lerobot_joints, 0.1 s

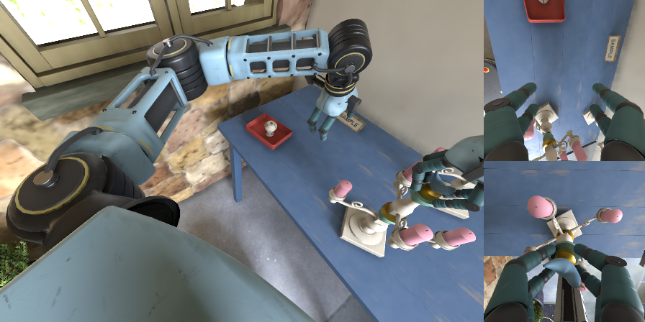R joints 129 33 -125 96 121 -76 158, 488 -151 1079, 1 0 -100, -31 -95 0, 25, tips 18 -20 131, 19 21 131, -19 21 131, -19 -21 131. L joints 92 33 -83 92 -103 82 43, 572 91 1066, 35 -10 -93, 89 -27 37, 80, tips 18 48 131, 19 -48 131, -19 -49 131, -19 48 131. Torso joints 730. Base. Camera 112 45 1420, 46 36 -81, 61 -79 0
{"right_j1.pos": 128.6, "right_j2.pos": 32.6, "right_j3.pos": -125.1, "right_j4.pos": 96.1, "right_j5.pos": 120.8, "right_j6.pos": -76.2, "right_j7.pos": 157.6, "right_grip.pos": 22, "right_thumb_x.pos": 18.4, "right_thumb_y.pos": -20.1, "right_thumb_z.pos": 130.6, "right_index_x.pos": 18.6, "right_index_y.pos": 21.2, "right_index_z.pos": 130.8, "right_middle_x.pos": -18.6, "right_middle_y.pos": 20.7, "right_middle_z.pos": 130.7, "right_ring_x.pos": -18.6, "right_ring_y.pos": -21.1, "right_ring_z.pos": 130.8, "left_j1.pos": 91.8, "left_j2.pos": 32.6, "left_j3.pos": -82.9, "left_j4.pos": 92.4, "left_j5.pos": -103.2, "left_j6.pos": 82.2, "left_j7.pos": 43.4, "left_grip.pos": 72, "left_thumb_x.pos": 18.5, "left_thumb_y.pos": 48.4, "left_thumb_z.pos": 131.0, "left_index_x.pos": 18.6, "left_index_y.pos": -48.1, "left_index_z.pos": 131.0, "left_middle_x.pos": -18.6, "left_middle_y.pos": -48.5, "left_middle_z.pos": 131.0, "left_ring_x.pos": -18.6, "left_ring_y.pos": 48.4, "left_ring_z.pos": 130.9, "t1.pos": 729.7, "forward.pos": 0.0, "left.pos": 0.0, "turn_left.pos": 0.0}

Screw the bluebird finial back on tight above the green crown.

{"right_j1.pos": 126.3, "right_j2.pos": 33.4, "right_j3.pos": -122.5, "right_j4.pos": 95.7, "right_j5.pos": 119.0, "right_j6.pos": -78.1, "right_j7.pos": 140.4, "right_grip.pos": 22, "right_thumb_x.pos": 18.4, "right_thumb_y.pos": -20.0, "right_thumb_z.pos": 130.7, "right_index_x.pos": 18.6, "right_index_y.pos": 20.3, "right_index_z.pos": 130.8, "right_middle_x.pos": -18.6, "right_middle_y.pos": 20.4, "right_middle_z.pos": 130.7, "right_ring_x.pos": -18.6, "right_ring_y.pos": -20.2, "right_ring_z.pos": 130.8, "left_j1.pos": 91.8, "left_j2.pos": 32.5, "left_j3.pos": -82.9, "left_j4.pos": 92.3, "left_j5.pos": -103.2, "left_j6.pos": 82.2, "left_j7.pos": 43.4, "left_grip.pos": 72, "left_thumb_x.pos": 18.5, "left_thumb_y.pos": 48.7, "left_thumb_z.pos": 130.7, "left_index_x.pos": 18.6, "left_index_y.pos": -48.5, "left_index_z.pos": 130.9, "left_middle_x.pos": -18.6, "left_middle_y.pos": -48.9, "left_middle_z.pos": 131.0, "left_ring_x.pos": -18.6, "left_ring_y.pos": 48.4, "left_ring_z.pos": 130.6, "t1.pos": 729.7, "forward.pos": 0.0, "left.pos": -0.1, "turn_left.pos": 0.0}
